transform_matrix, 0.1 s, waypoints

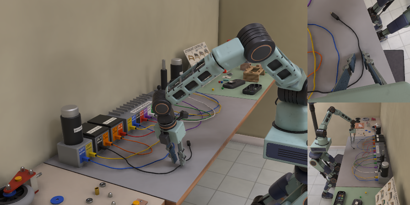R 393 265 32, -3 -36 -93, -100 8 0, 26. Base. Camera -121 1290 661, 49 -81 -33, -86 -50 -3
matrix: -0.070 -0.997 -0.028 0.393 -0.929 0.075 -0.363 0.265 0.364 0.001 -0.931 0.032; gripper: 0.026
base: 0.000 0.000 0.000

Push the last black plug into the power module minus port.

matrix: 0.136 -0.989 0.054 0.405 -0.922 -0.146 -0.358 0.225 0.362 -0.001 -0.932 0.072
base: 0.000 0.001 0.000
